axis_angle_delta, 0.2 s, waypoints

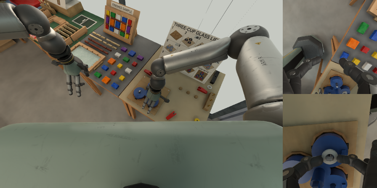R 386 -80 55, 1 -1 -100, -82 57 -1, 25, tips 0 -22 129, 23 92 138, 0 21 130, -23 83 143. L 447 311 223, 0 0 -100, 97 -22 0, 39, tips 0 29 145, 23 -102 129, 0 -27 146, -23 -102 129. Base. Camera 116 1 722, 42 -1 -91, -1 -100 0

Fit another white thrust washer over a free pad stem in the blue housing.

right position: 0.0 0.0 -0.5; gripper: 1.0; thumb: 0.0 0.3 -0.1; index: 0.0 0.0 0.0; middle: 0.0 -0.4 -0.2; ring: 0.0 0.0 0.0
left position: 0.0 0.0 0.0; gripper: 3.9; thumb: 0.0 0.0 0.0; index: 0.0 0.0 0.0; middle: 0.0 -0.1 0.0; ring: 0.0 0.0 0.0
